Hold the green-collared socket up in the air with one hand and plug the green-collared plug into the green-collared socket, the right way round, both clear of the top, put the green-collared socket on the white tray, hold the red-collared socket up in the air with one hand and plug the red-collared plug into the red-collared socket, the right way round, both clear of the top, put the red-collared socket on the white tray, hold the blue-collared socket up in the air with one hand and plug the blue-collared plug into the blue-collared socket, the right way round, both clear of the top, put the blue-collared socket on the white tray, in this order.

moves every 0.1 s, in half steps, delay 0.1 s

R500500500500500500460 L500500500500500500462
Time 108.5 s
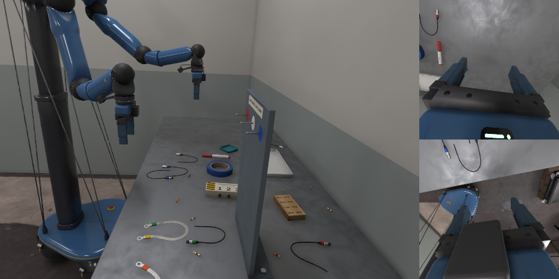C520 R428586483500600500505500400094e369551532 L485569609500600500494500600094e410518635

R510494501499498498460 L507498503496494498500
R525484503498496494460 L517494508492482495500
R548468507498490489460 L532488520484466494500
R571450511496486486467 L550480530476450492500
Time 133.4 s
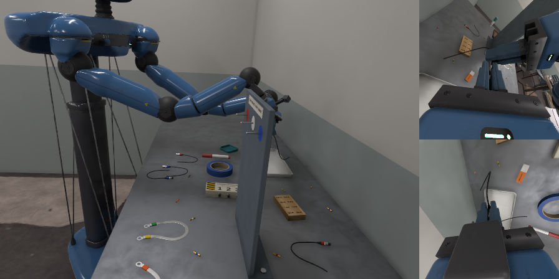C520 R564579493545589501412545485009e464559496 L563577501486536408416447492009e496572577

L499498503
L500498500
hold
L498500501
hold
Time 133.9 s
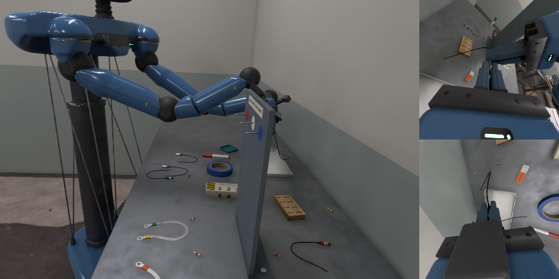C520 R564579492545589501412545485009e464559496 L563577501486536408416447492009e496572577

L499500503500500500523
hold
hold
hold
hold
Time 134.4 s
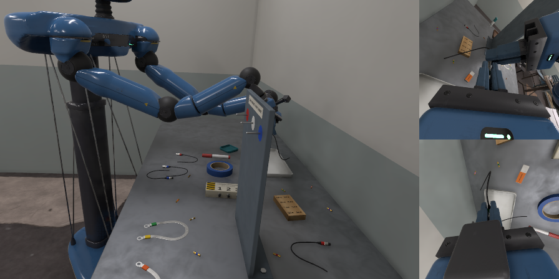C520 R564579492545589501412545485009e464559495 L563577501486536408416447492020e496572577

hold
hold
L500494514
L502488537502500499500
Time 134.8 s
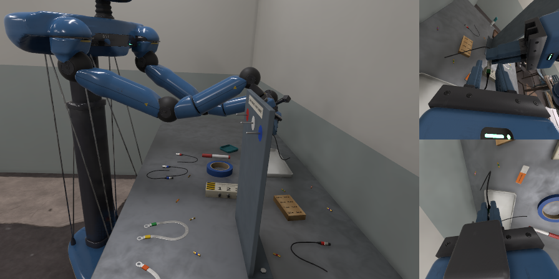C520 R564579492545589501412545485009e464559496 L563577501486536408416447492032e496572578

L506482558
L505480571
L503482560
L502488539500500500524
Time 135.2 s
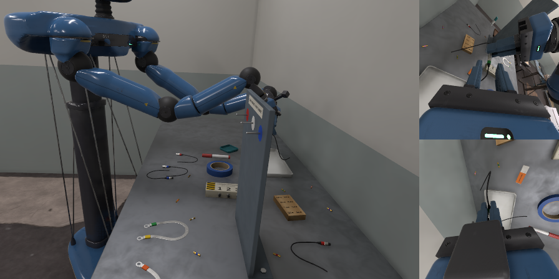C520 R564579492545589501412545485009e464559496 L564573514486537408415448491032e497573584

L500492519
hold
hold
hold
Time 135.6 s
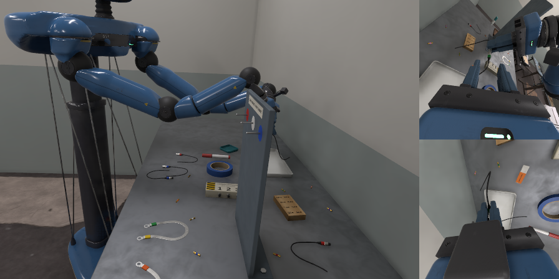C520 R564579492545589501412545485009e464559496 L564572518486537408415447491054e497573586

hold
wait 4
B500500501
B500499508
B500497520
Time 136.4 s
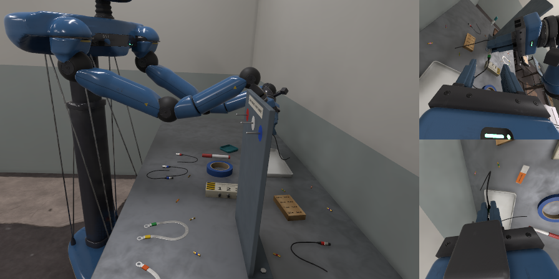C520 R564579493545589501412545484009e465559496 L564572518487537408415447491056e497573586

B500496532
B500494543
B501493553
B501492562
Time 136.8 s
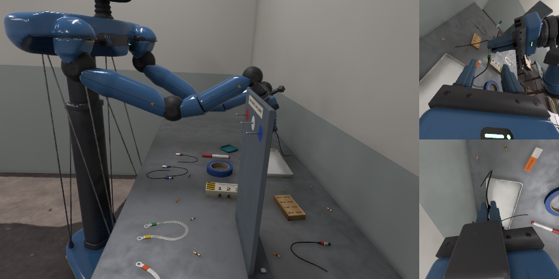C520 R569579511545589506414545475009e471559505 L567572537497537407417447482056e491573598

B501491568
B500490572
B500490574
B501490575
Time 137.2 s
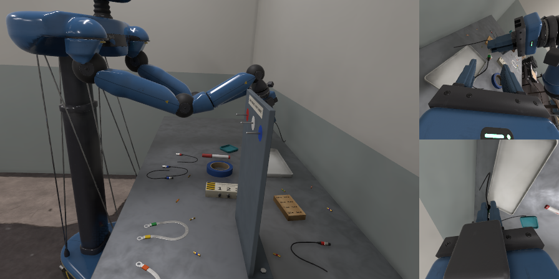C520 R574579548542589515421545457009e479559521 L566572573517537409423447465056e478573617

B501490573
B501491567
B501492561
B501493554
